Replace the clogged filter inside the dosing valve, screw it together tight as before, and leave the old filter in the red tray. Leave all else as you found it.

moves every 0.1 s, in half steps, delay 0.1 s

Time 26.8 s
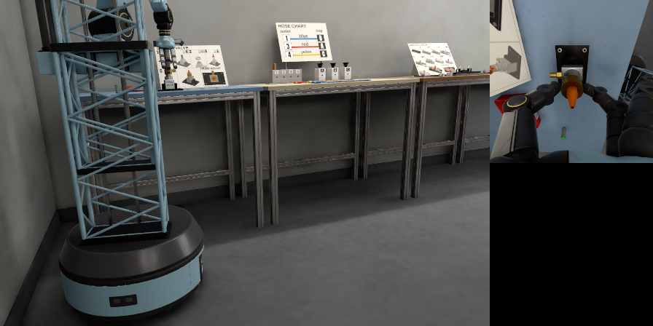C513 R395483764500600501528500404039t500468675i530622660m500530678r470624657e381329686

R500500500500492500500t500504501
R500500500500486500500t500501500m500498500
R500500500500468500500t500511496i500501499m500481494r500497503
R500500500500446500500t500521491i500498502m500465486r500493506
R500500500500424500500t500529487i500494505m500456479
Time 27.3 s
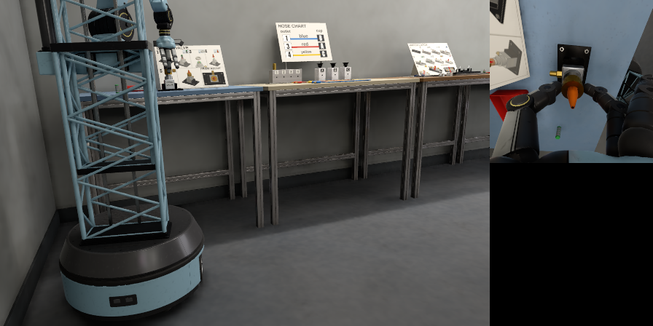C513 R395483764500600500540500408036t500471676i530621660m500530678r470624657e382329686

R500500500500412500500i500492506r500492506e530502495
R500498500500406500500i500491506m500456480r500492506
R502498500500404500500i500493505r500492506
R502498500502404500500i500492505r500492505
R500498500502404502500i500492505r500492505e533502492
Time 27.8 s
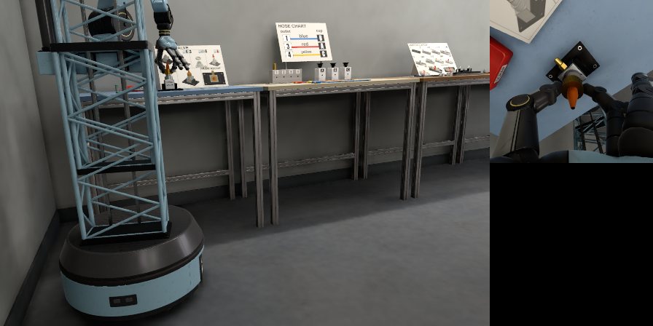C513 R395483764500600500596499471032t500473675i530610668m500529677r470612667e389330685

R500498502500404502500r500492505
R500498502500404500500i500494503r500492505
R500498502502402500500i500495502r500492504e537506492
R500498502502400502500
R501498504500400502500i500495502
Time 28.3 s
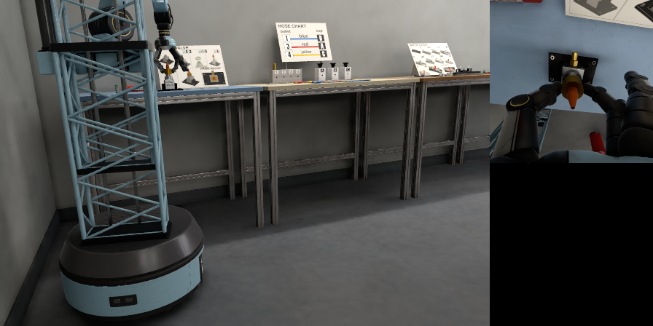C513 R395483763501600500588499548032t500473675i530601674m500529678r470601674e396330683

R499498504500400500500i500495502m500457480r500496501
R498498502500400500500e541512493
R498498502500400500500
R498498502500400502500
R496498503500400502500
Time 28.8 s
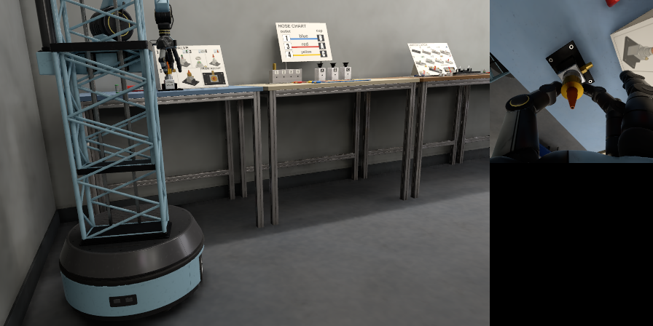C513 R395483763500600500516500599032t500472675i530595676m500528677r470594676e406333682

R496498503500398500500e554520495
R496498503500396500500
R496500503500394500500
R496500503500394500500
R496498503500396500500e562530494
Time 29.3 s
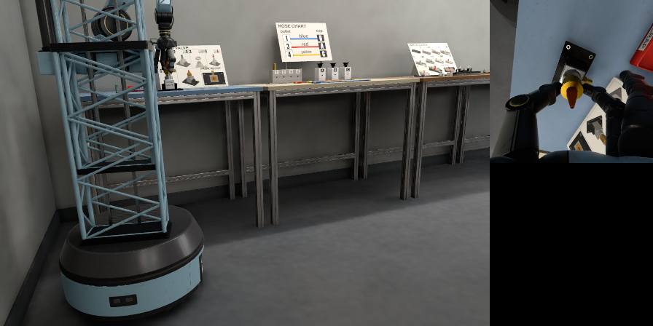C513 R395483763500600500430500572032t500472675i530595676m500528677r470594676e419338680

R496498501500396502500
R496498501500398502500
R496498501500398500500
R496498501500400500500e561542500
R496498501500400500500
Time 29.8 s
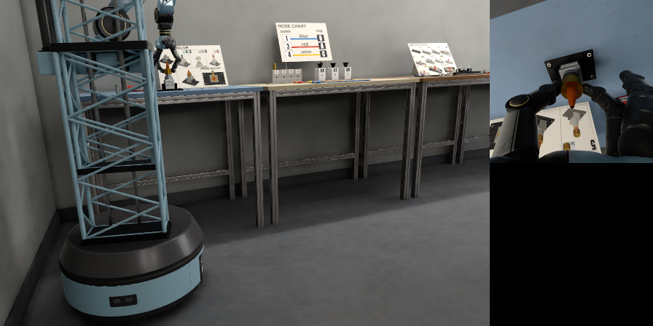C513 R395483764500600500403500477032t500472675i530595676m500528678r470594676e438349679

R496498501500402500500e561550500
R496498501502402500500
R498498500500404500500
R496498501500404500500
R496500501500404500500e549554502
